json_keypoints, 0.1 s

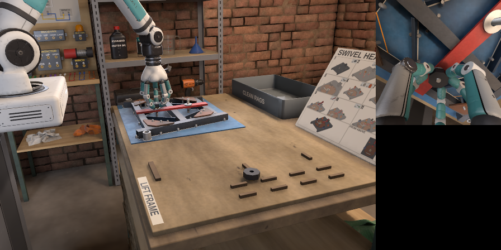R 478 242 71, 0 0 -100, -22 -98 0, 41, tips 0 -27 145, 26 2 143, 19 18 144, -13 29 146, -17 -23 142. Base. Camera 256 -935 394, 27 91 -33, 95 -30 -4
{"arm": {"points": [478.4, 242.3, 191.3, 484.6, 271.6, 71.3, 471.5, 212.5, 71.4], "thumb": [0.0, -27.1, 145.4], "index": [25.5, 1.7, 143.1], "middle": [19.0, 18.3, 144.4], "ring": [-12.5, 28.8, 145.8], "little": [-16.8, -23.1, 142.4]}, "base": [0.0, 0.0, 0.000]}

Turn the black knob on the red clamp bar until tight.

{"arm": {"points": [476.2, 243.1, 190.8, 470.8, 275.7, 70.7, 481.0, 209.5, 70.9], "thumb": [0.0, -30.6, 145.9], "index": [30.6, -12.4, 146.2], "middle": [17.4, 26.9, 146.0], "ring": [-18.1, 26.1, 146.8], "little": [-26.9, -15.0, 145.9]}, "base": [0.1, -0.1, 0.000]}
